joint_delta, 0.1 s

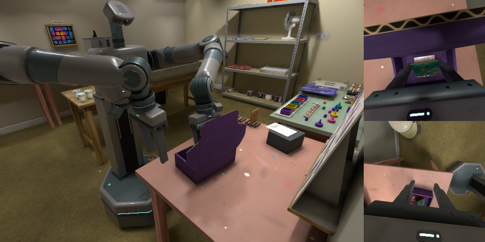R joints 112 44 -113 92 -69 77 -42, 652 -278 171, 1 14 -99, -100 10 0, 65. L joints 103 4 -114 76 -82 64 -120, 708 -59 80, 21 -4 -98, -19 -98 0, 90. Torso joints 613. Base. Camera 1041 -570 524, -61 65 -45, 74 67 -3

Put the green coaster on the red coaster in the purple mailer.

R501500500501500501501500 L469490482480461464504489 B500500500
